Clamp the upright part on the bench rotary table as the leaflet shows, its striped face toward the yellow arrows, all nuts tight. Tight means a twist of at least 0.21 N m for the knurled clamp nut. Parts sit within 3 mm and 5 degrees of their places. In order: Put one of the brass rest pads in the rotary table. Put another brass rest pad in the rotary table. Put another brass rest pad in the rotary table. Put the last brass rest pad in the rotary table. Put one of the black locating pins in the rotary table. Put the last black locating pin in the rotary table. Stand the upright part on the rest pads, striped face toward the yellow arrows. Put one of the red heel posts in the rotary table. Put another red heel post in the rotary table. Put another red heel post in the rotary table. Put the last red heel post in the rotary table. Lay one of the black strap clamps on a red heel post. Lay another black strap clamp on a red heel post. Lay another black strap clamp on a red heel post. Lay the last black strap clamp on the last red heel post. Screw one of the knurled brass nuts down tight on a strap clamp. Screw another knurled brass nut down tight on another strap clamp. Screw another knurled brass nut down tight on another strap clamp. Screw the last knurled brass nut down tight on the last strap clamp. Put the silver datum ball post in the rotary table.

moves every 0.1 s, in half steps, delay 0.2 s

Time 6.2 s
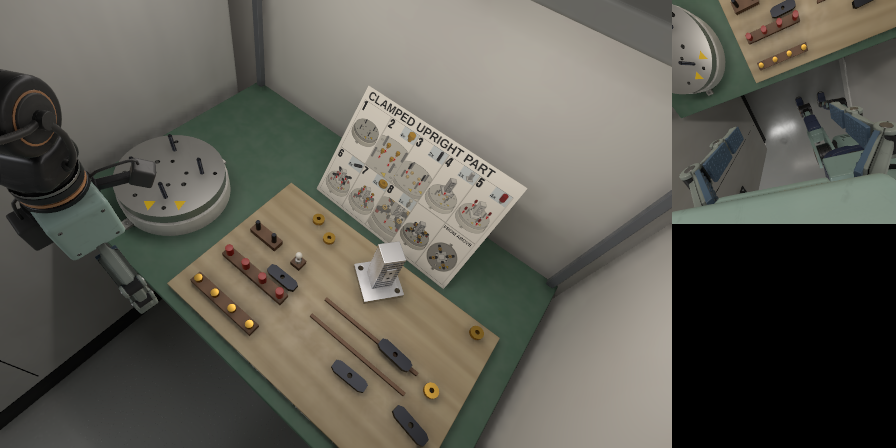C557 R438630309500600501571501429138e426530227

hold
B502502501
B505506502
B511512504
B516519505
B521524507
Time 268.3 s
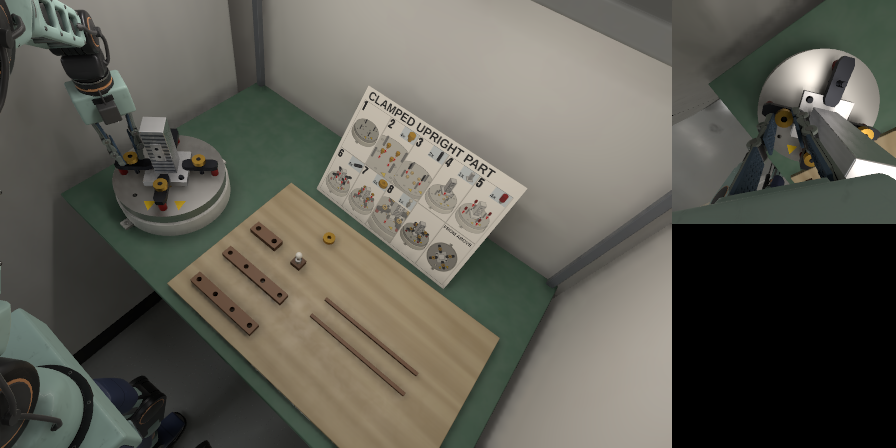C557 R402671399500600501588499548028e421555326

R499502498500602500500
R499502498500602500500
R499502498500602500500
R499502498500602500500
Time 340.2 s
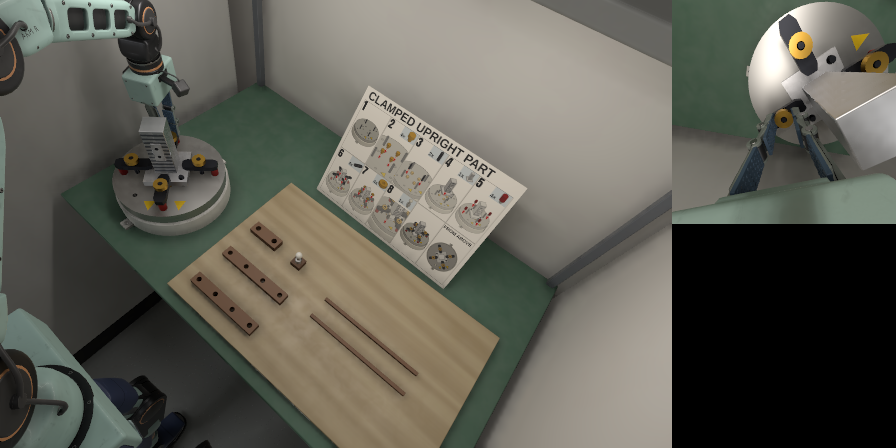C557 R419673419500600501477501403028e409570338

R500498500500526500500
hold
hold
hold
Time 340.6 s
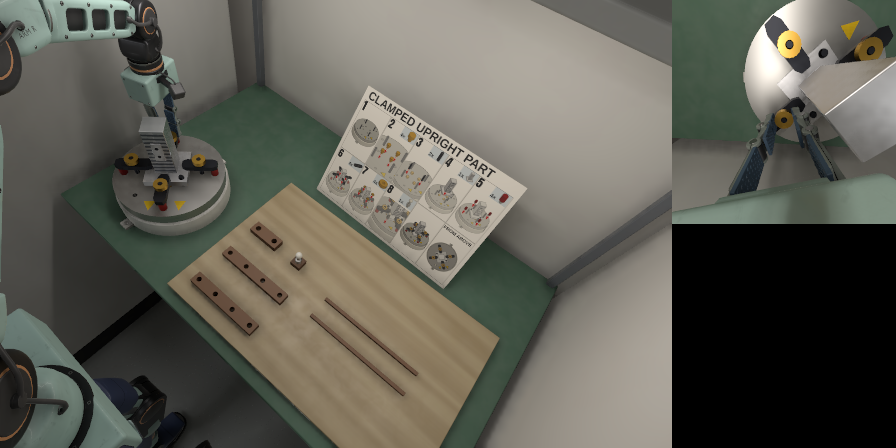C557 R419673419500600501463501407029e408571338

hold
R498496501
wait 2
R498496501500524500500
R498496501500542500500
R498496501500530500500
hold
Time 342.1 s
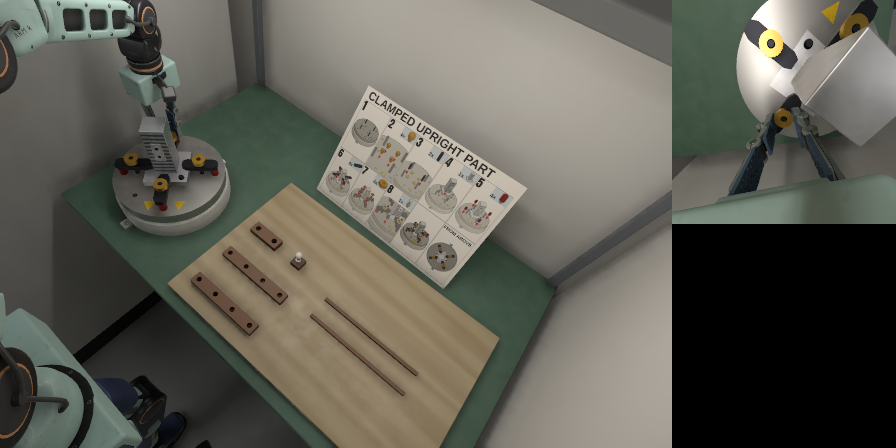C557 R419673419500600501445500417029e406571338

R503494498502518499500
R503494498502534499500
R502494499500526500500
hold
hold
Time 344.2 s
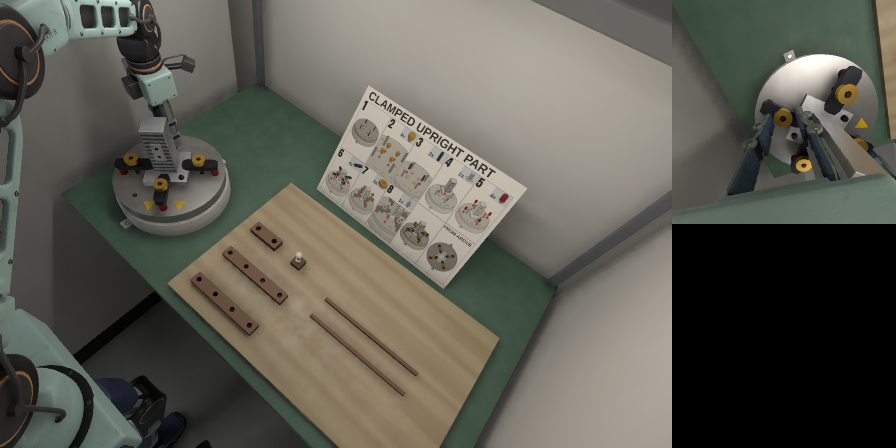C557 R419672419500600501568501427038e415569337

hold
R500502500
R500504500
hold
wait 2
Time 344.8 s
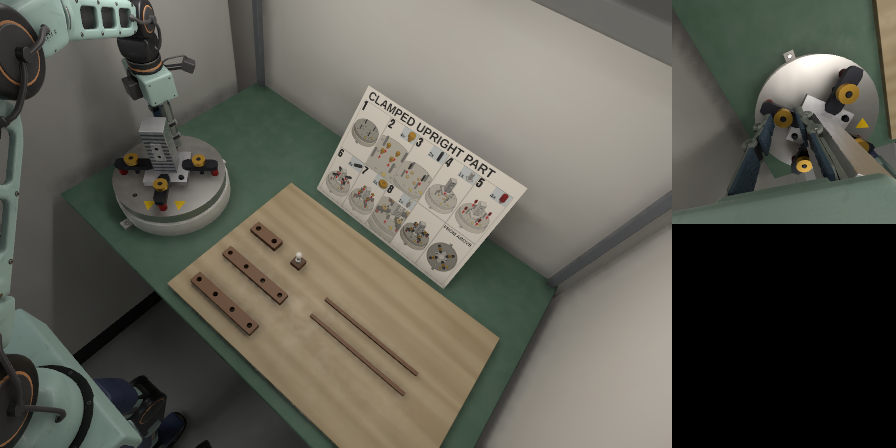C557 R419673419500600501568501427038e415569337

R500500500500522500480
R500500500500548500500
R497500500500576500500
R500500500500596500500
R502500499500606500500
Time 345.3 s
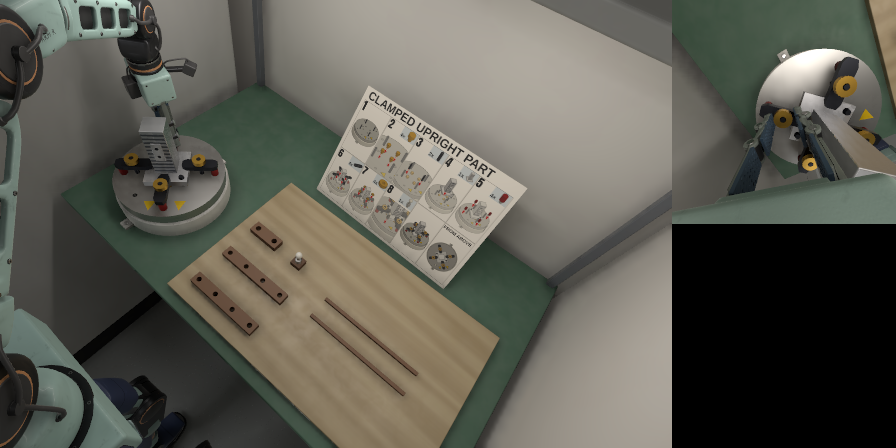C557 R419673419500600501554501416031e414569337

R503498498500610500500
R500498497500608500500
R500498497500602500500
R500500500500500500500
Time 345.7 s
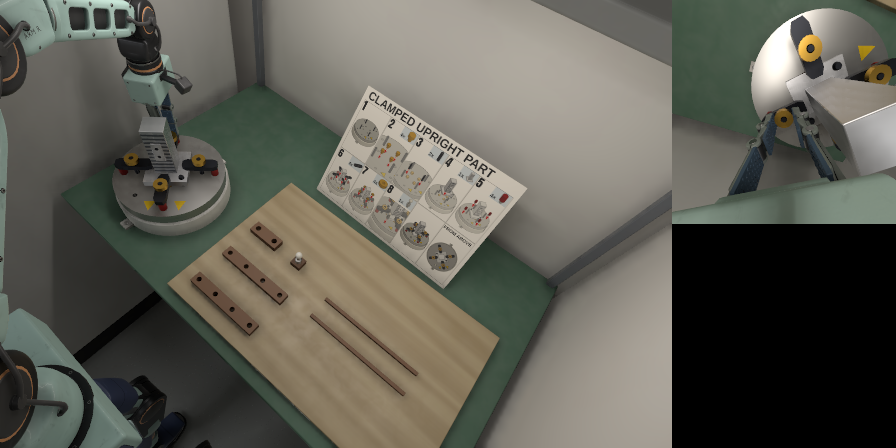C557 R419673419500600501479501402029e409570338

hold
hold
hold
hold
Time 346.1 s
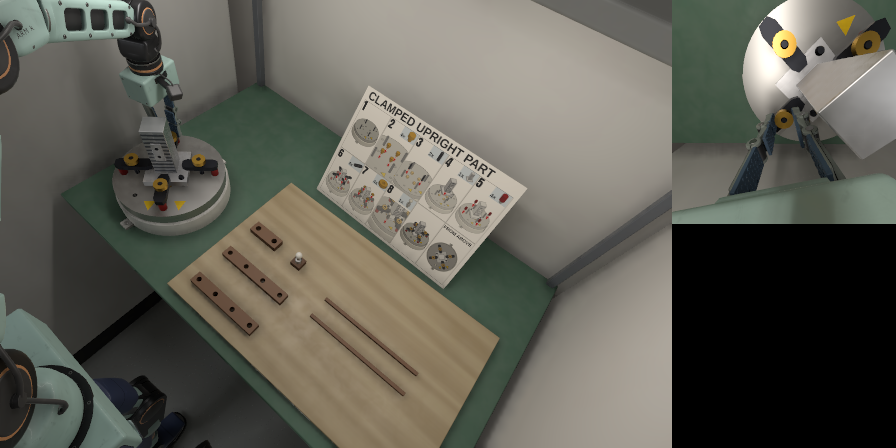C557 R419673419500600501460501408029e407570338

R499498498500500500500
R497498500500510500500
R497498500500518500500
R500498500500514500500
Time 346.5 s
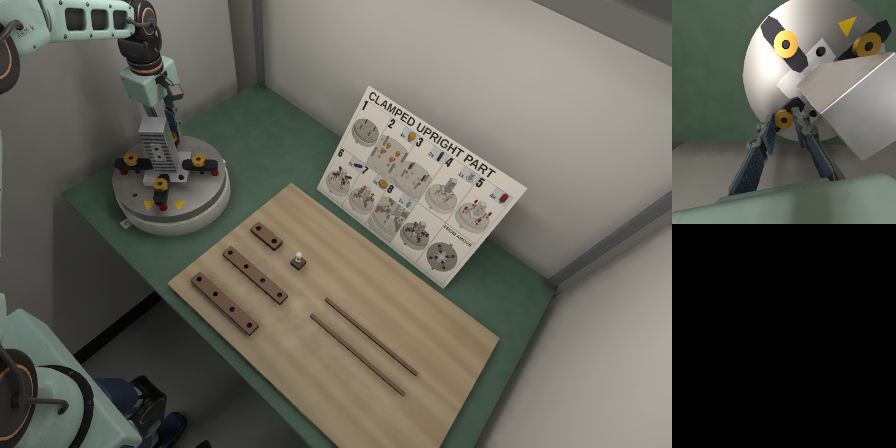C557 R419673419500600501459501409029e408570338

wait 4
R502496499
hold
hold
R502496499500524500500
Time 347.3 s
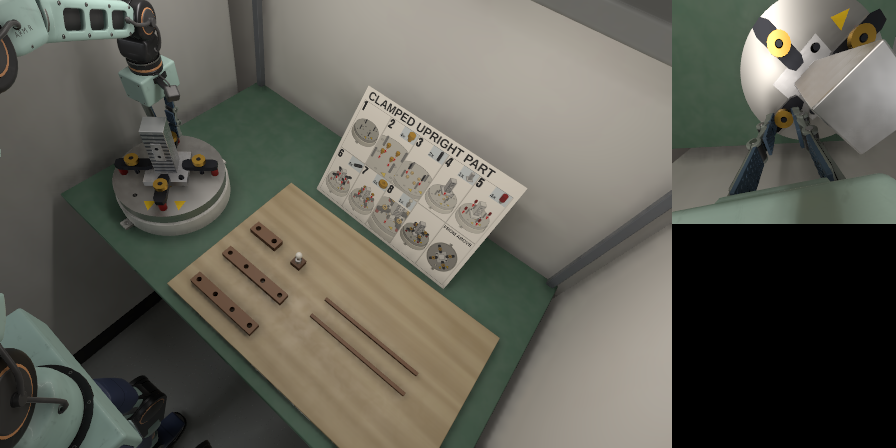C557 R419673419500600501453501412029e407570338

R502496499500542500500
R499496498500530500500
hold
R500496500500502500500
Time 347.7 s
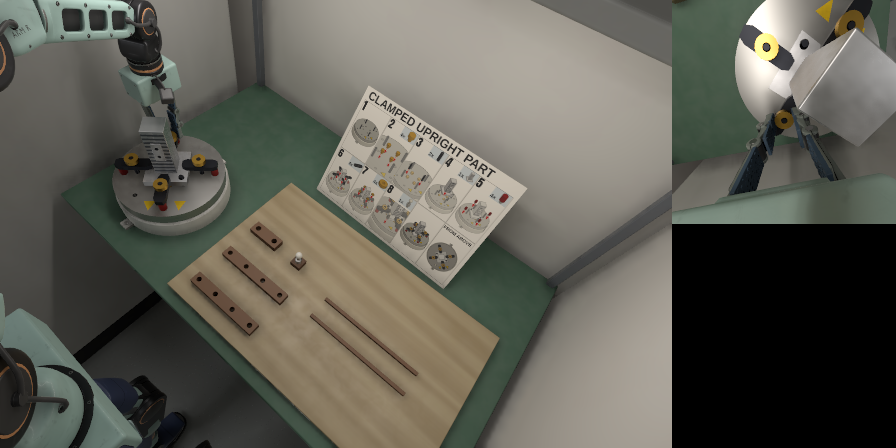C557 R419673419500600501437501422029e406570338

hold
R500496500500502500500
R500496500500518500500
R500496500500530500500
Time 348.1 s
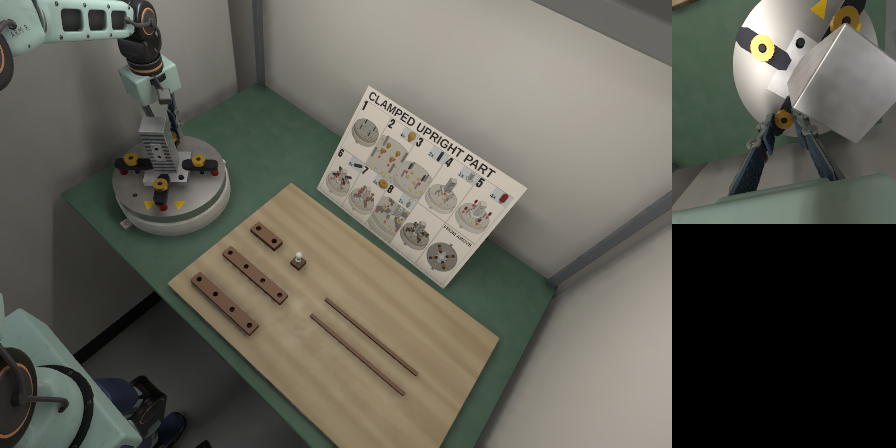C557 R419673419500600501435501424028e406571338

R498496501501524502500
hold
hold
hold
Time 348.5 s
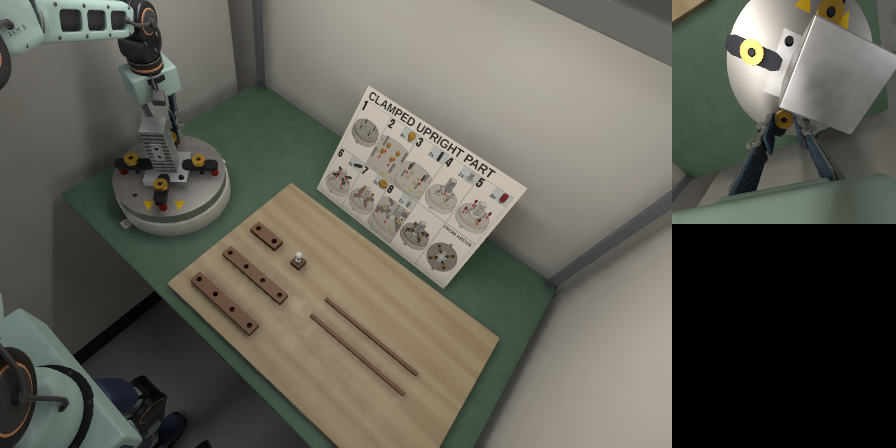C557 R419673419500600501425501434028e405571338

hold
R500496500500512500500
R500496500500522500500
R500496500500518500500
hold
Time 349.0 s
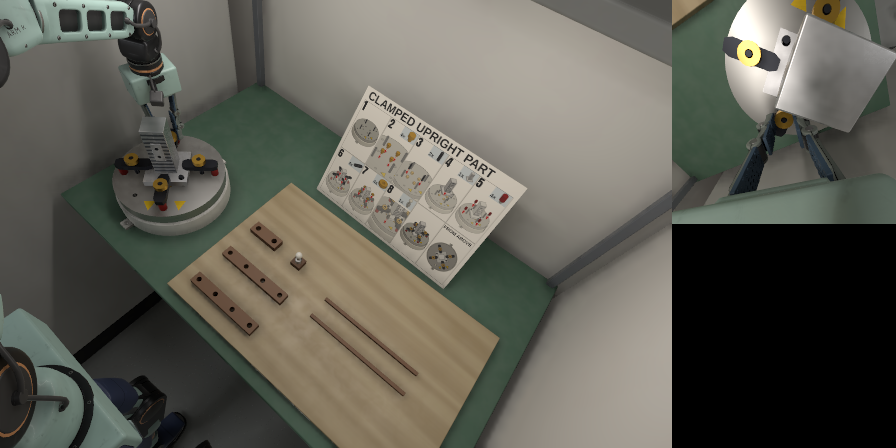C557 R419673419500600501421501438029e405571338

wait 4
R499494498
hold
hold
hold
R499494498500502500513
hold
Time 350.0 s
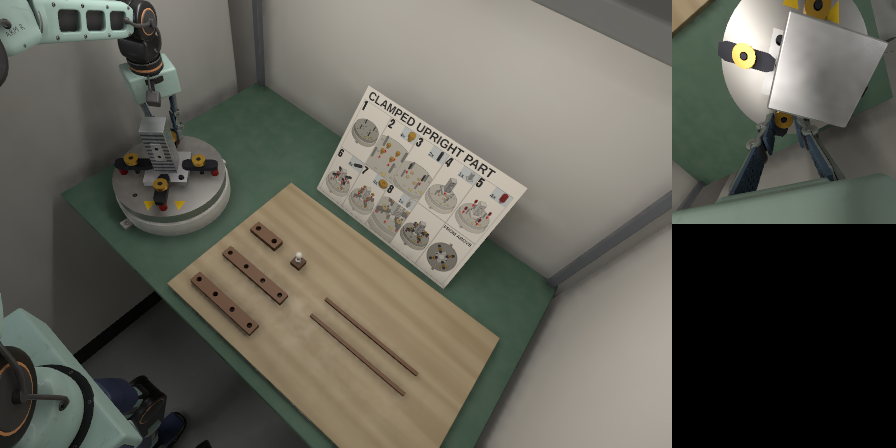C557 R419673419500600501418501442029e404571338

R500496497500500500500
hold
R500494500
R500474500
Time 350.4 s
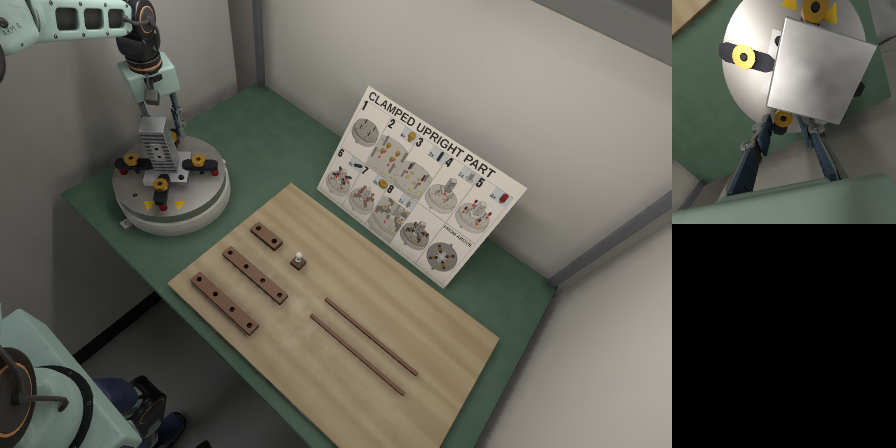C557 R419672419500600502418501443042e404571337

R514462505500496500500
R534460512500490500500
R563466512500480500500
R592474505500466500500
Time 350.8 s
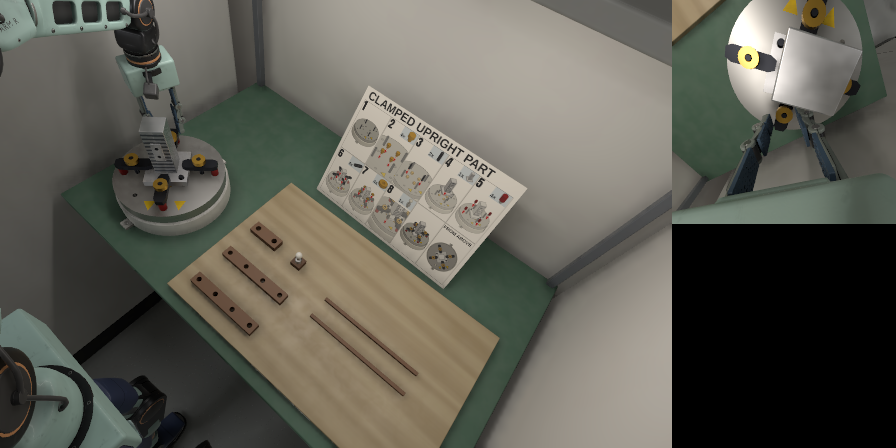C557 R420667419500600502419501441042e405569337

R609486487500458500500
R611496467500454500500
R604506448500452500500
R597514433499452498500
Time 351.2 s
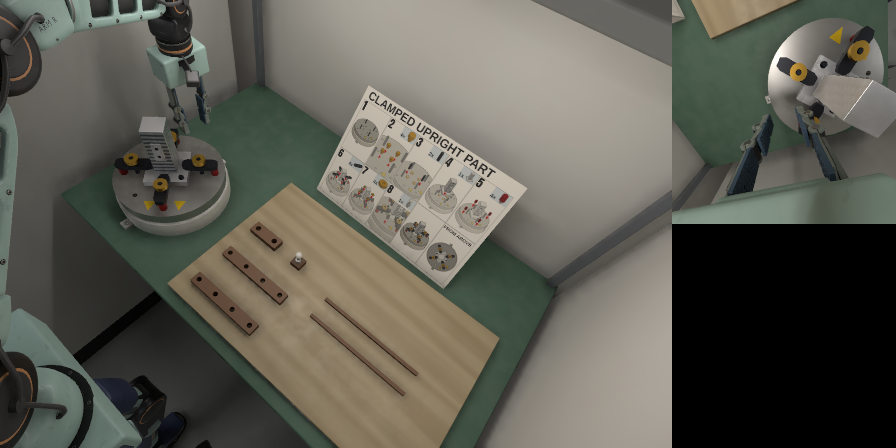C557 R439662420500600502435501424042e416569337

R590518423499454498500
R581522415500452500500
R576524409500452500500
R572524404499452498500
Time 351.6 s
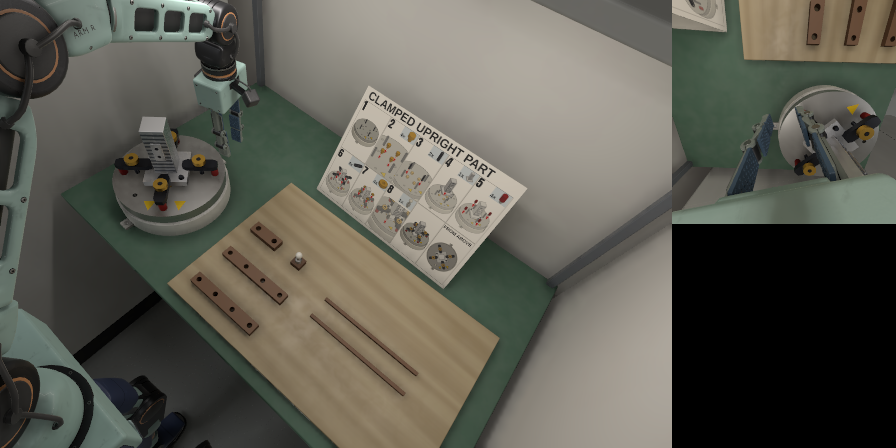C557 R460664406500600501465501406042e427562331

R565524404499454498500
R565526402499454498500
R565526402498452501500
R565526402498452501500
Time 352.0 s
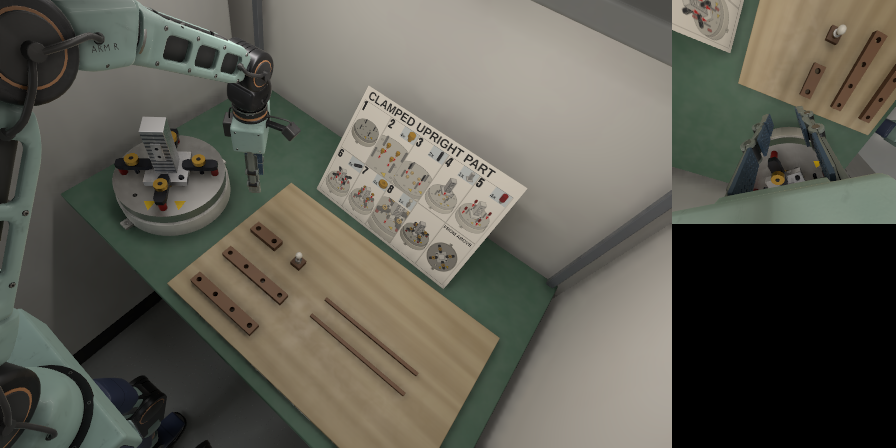C557 R476670385501600502501502400042e436554321

R564526406498454501500
R566528412499454498500
R561532428499464498500
R548538451500480500500
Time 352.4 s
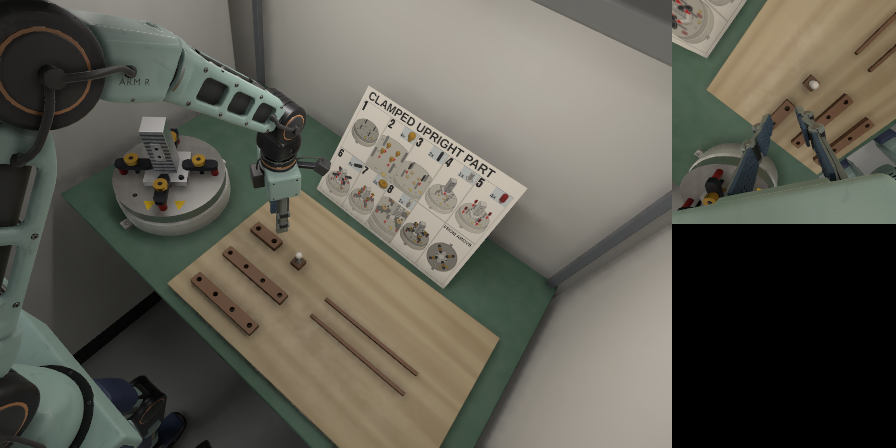C557 R491676364500600501536501407042e447550312

R530546474
R513556490
R502554499
R500544500499500498500
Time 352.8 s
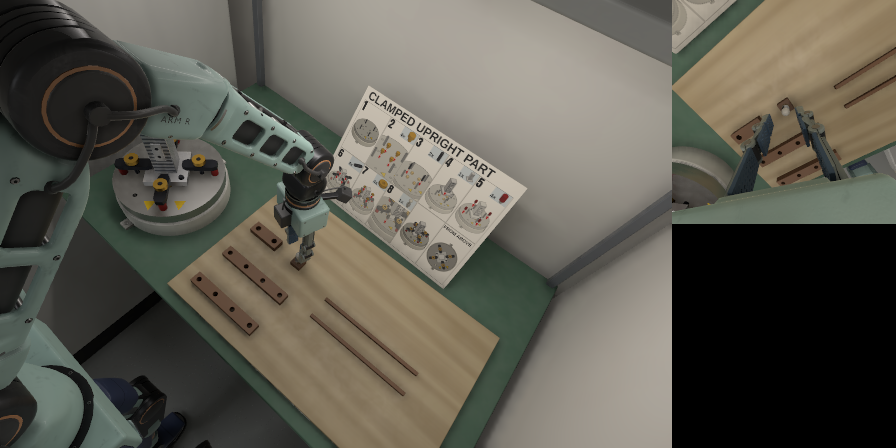C557 R502684352500600502552501415042e456553309

R500526500
R500510500
R500502500
hold
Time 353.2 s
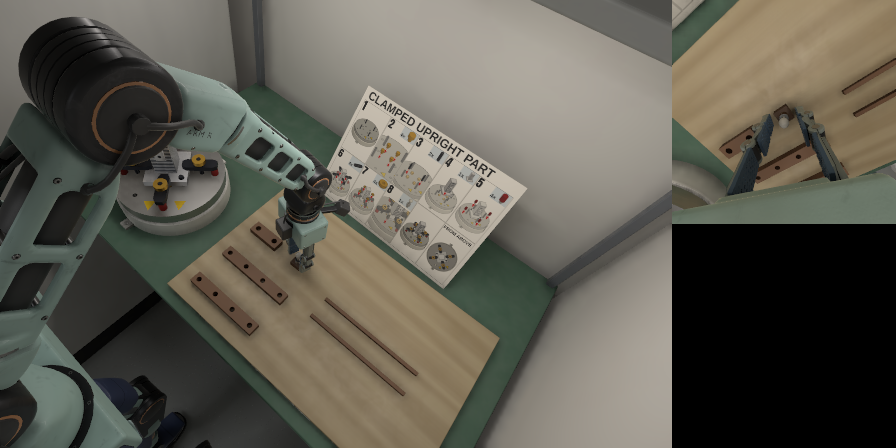C557 R502694352501600501553500415042e459558313

hold
hold
R500500500
hold
R498504501
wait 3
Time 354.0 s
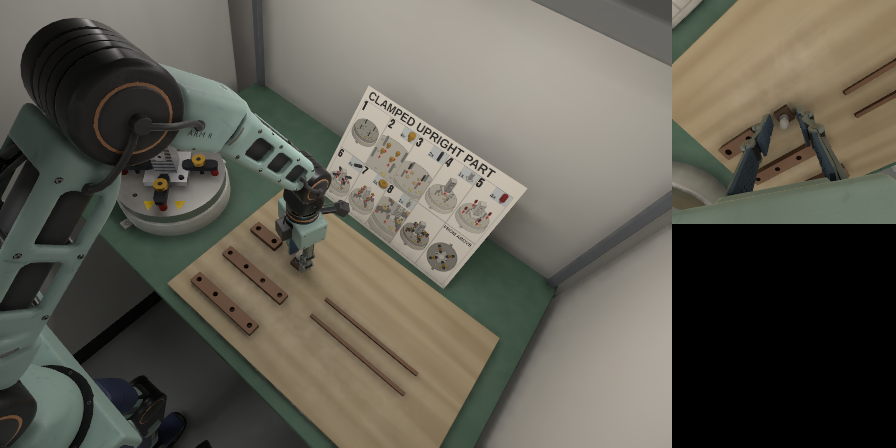C557 R502694352501600501552500415042e459558313

R500500500500500500460
R500500500500500500460
R500500500500500500461
hold
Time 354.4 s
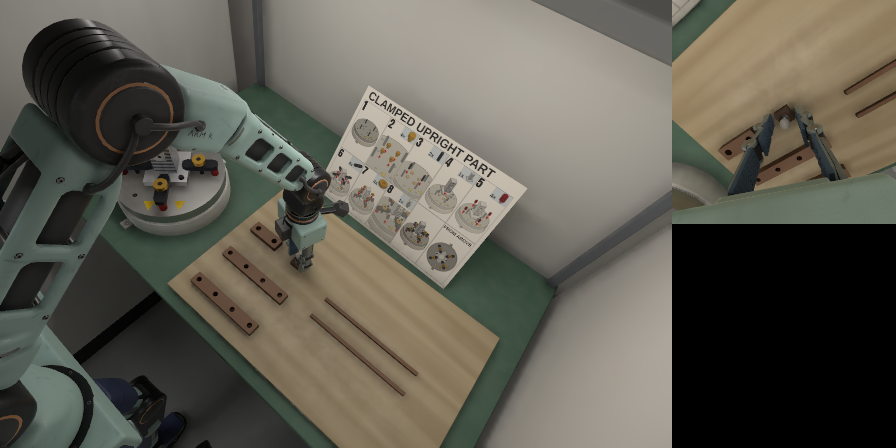C557 R502695352501600501552500415034e459558313

hold
hold
R500498500
R500482500
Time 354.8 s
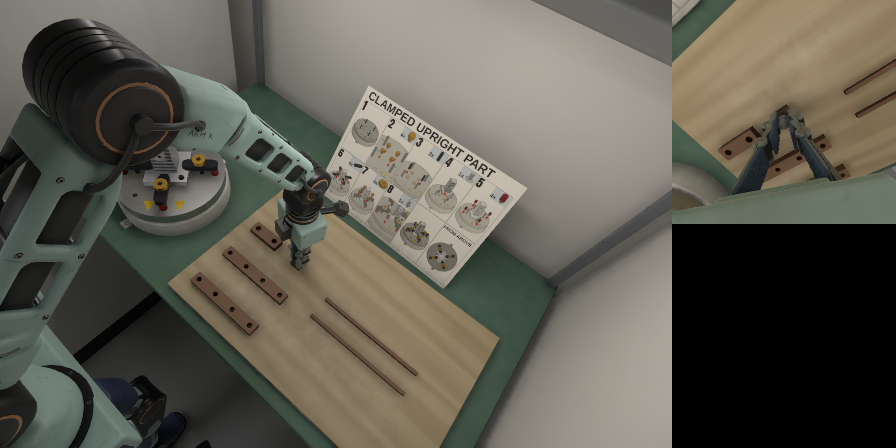C557 R502695352501600501552500415015e459558313

R498464501
R482450506
R463444514
R432442520
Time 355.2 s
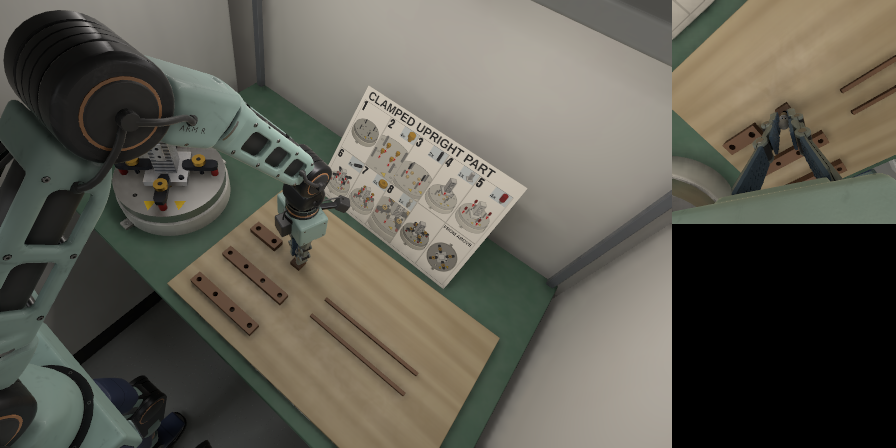C557 R501689353501600501552500415015e458556312

R407446524498498501500
R393454525
R386460522498498501500
R387464521
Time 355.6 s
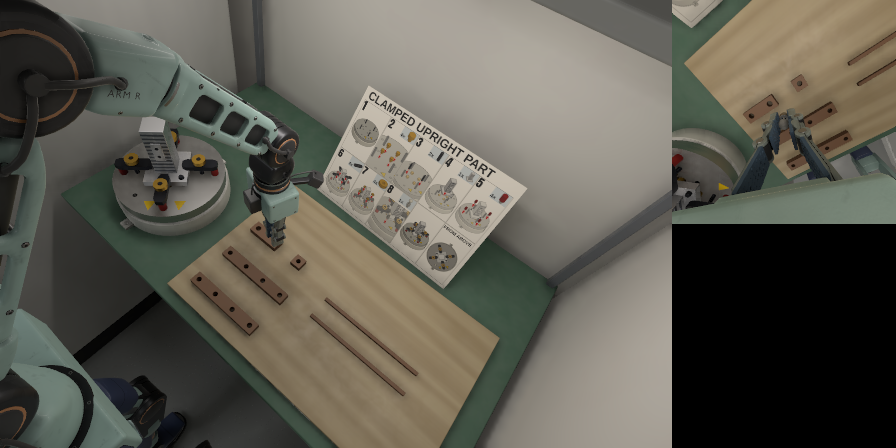C557 R485677357501600501553500415015e446547308

R386466522500498503500
R386472522500496503500
R384476524
R384480526500498500500
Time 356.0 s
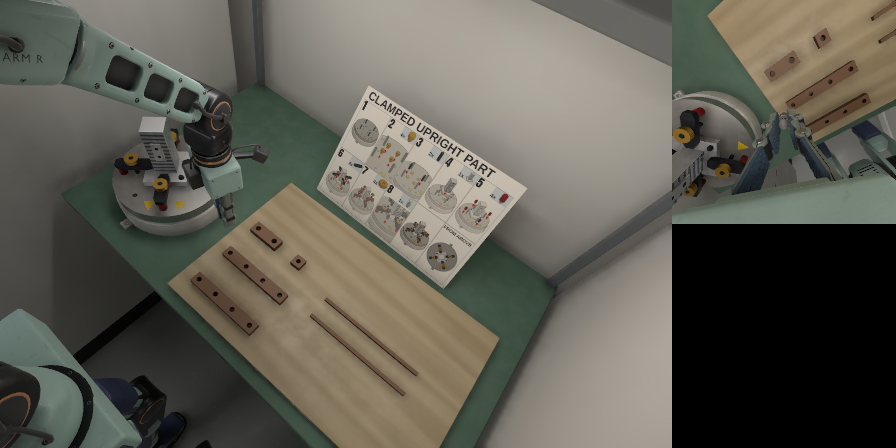C557 R459669362501600501554500416015e432540304

R384484529
R384490534501496502500
R387498540
R393510545500498503500
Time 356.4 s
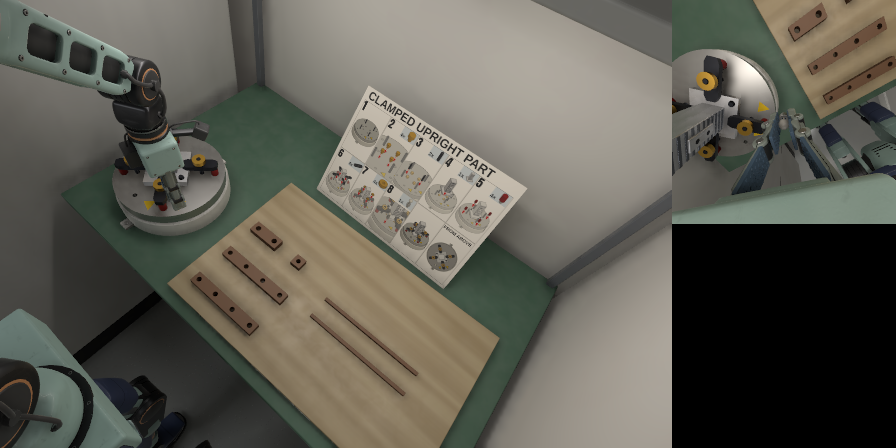C557 R433665368501600501556500417015e422538302

R402520550
R425530547501498502500
R452538539
R476538524
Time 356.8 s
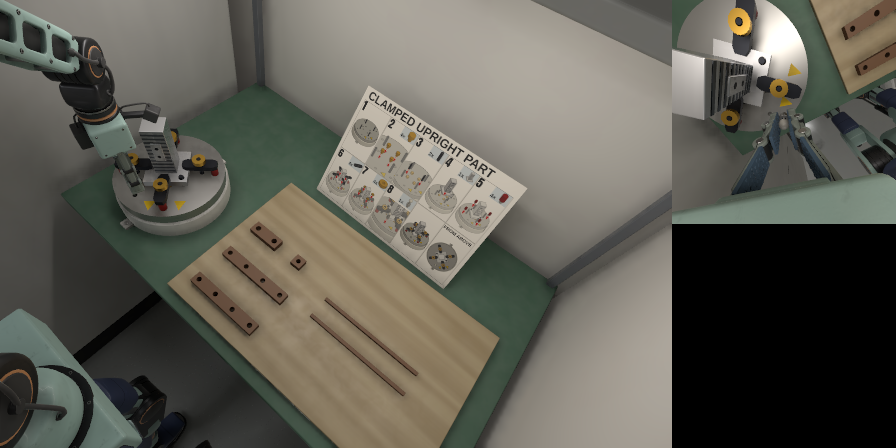C557 R410668378500600500557500418015e414541309

R490534510
R500524503
R503516500
R503508500
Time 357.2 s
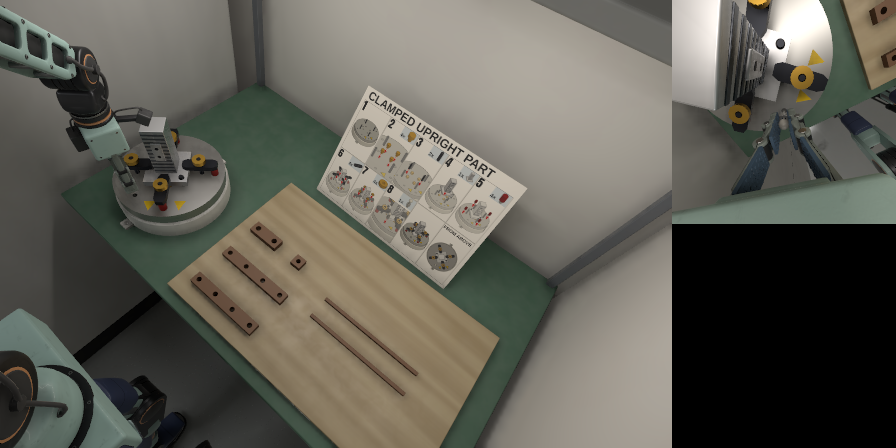C557 R405676382500600501558501418015e411547317

R500504500
hold
hold
hold
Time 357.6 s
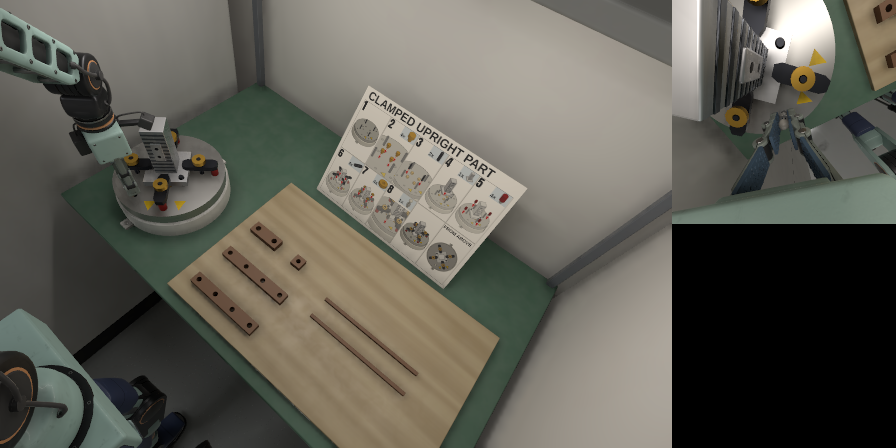C557 R405678382499600501558501418015e411548318

R500502500
R500506500
R499510498
R499510498
R500508500
R500508500
